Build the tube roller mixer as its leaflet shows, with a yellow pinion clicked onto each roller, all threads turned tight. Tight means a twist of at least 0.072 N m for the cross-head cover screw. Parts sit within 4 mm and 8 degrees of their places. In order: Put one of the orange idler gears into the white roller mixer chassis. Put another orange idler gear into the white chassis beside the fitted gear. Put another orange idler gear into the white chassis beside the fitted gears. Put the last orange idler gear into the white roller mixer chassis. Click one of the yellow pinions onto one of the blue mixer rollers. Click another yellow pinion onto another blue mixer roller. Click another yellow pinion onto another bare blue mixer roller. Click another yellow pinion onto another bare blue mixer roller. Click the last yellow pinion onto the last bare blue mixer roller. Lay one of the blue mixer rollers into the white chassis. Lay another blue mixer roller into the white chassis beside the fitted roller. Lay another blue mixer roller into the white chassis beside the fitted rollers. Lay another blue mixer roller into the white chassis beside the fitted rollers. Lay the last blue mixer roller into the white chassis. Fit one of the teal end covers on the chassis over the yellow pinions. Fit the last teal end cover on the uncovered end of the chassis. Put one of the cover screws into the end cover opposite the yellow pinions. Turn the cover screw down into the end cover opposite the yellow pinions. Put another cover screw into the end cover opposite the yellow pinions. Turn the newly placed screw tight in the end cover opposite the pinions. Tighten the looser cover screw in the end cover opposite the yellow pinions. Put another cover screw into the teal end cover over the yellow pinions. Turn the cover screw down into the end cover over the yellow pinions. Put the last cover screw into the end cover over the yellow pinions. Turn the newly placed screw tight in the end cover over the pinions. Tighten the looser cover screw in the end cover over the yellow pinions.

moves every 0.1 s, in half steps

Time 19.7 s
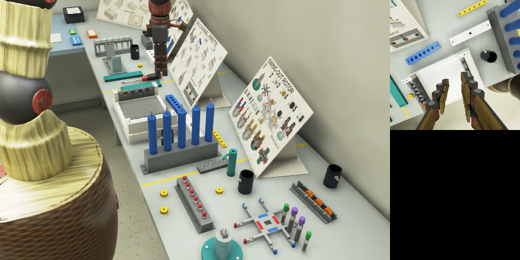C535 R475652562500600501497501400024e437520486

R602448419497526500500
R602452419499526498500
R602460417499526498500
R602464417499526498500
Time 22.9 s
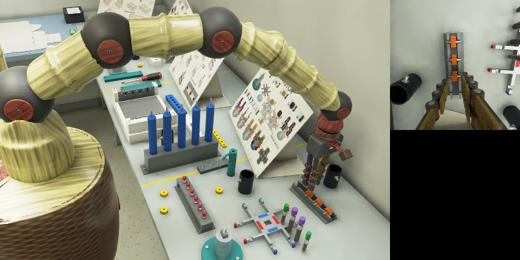C535 R598698465500600500412500452024e510571445

R497496500
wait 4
R497498502
hold
hold
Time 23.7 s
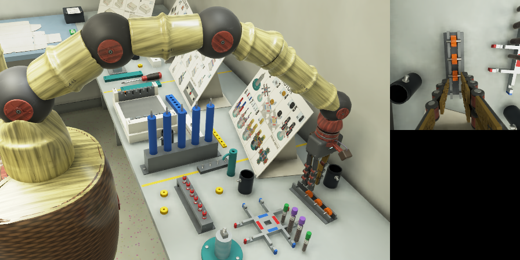C535 R598698466500600500412500452024e510571445

hold
R496508498
R498522497500502500500
R498538497
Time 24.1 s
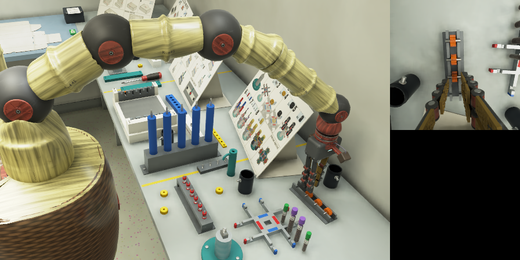C535 R598701465500600500412500453024e511573445

R499540498
R497532500
R497518500
R497504500
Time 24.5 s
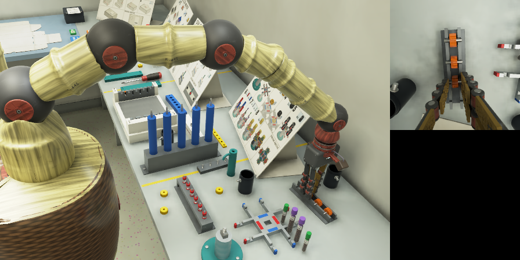C535 R598707465500600500412500453024e512578446

hold
hold
R497496500500500500484
hold
hold
